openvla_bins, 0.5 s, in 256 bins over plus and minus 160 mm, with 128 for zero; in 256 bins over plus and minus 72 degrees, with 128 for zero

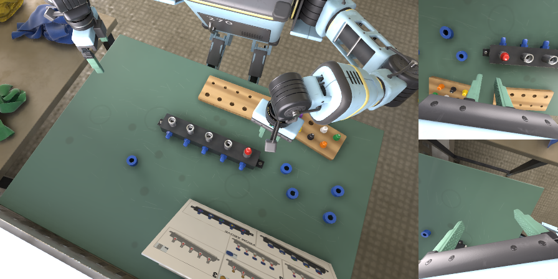R -328 -263 792, 2 37 93, -5 -93 37, 110. L 164 -9 715, 1 38 93, -84 -50 22, 28. Base. Camera 1628, -1 -37 -93

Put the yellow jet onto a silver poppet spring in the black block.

128 128 128 128 128 128 255 203 98 161 128 130 132 64 128 128 128
